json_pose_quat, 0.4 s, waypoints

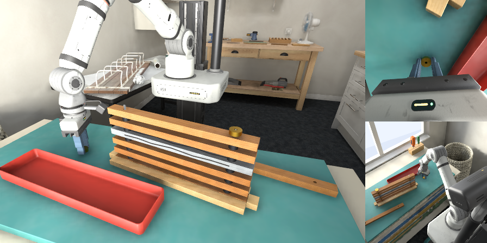R 613 -129 38, 1 -1 -100, 93 38 0, 25. Base. Camera 1041 370 429, -84 -30 -45, -34 94 1
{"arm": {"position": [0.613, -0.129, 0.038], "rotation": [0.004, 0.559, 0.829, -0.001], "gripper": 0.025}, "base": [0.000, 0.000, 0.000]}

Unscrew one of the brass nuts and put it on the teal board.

{"arm": {"position": [0.613, -0.129, 0.037], "rotation": [0.003, 0.558, 0.830, -0.002], "gripper": 0.046}}
